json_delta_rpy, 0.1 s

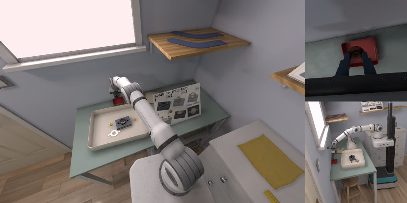R 806 292 82, 20 16 -97, 2 -99 -16, 26. Base. Head -14 48. Camera 1 132 828, 65 -16 -74, -24 -97 0

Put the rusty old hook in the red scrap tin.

{"arm": {"position": {"x": 0.6, "y": -0.6, "z": -1.3}, "grip": 0.18}}
